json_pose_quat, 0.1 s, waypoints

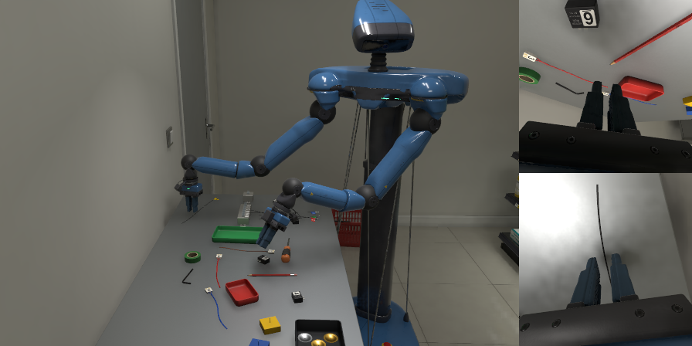R 410 -706 36, 1 0 -100, 24 -97 0, 19. L 640 -165 106, 53 -25 -81, 42 91 0, 13. Base. Camera 1845 649 853, -78 -53 -32, -56 83 -2
{"right": {"position": [0.410, -0.706, 0.036], "rotation": [0.000, 0.992, 0.122, 0.003], "gripper": 0.019}, "left": {"position": [0.640, -0.165, 0.106], "rotation": [0.302, 0.202, 0.929, -0.067], "gripper": 0.013}, "base": [0.000, 0.000, 0.000]}

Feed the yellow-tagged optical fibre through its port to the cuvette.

{"right": {"position": [0.425, -0.703, 0.043], "rotation": [0.002, 0.992, 0.128, -0.001]}, "left": {"rotation": [0.301, 0.204, 0.929, -0.069]}}
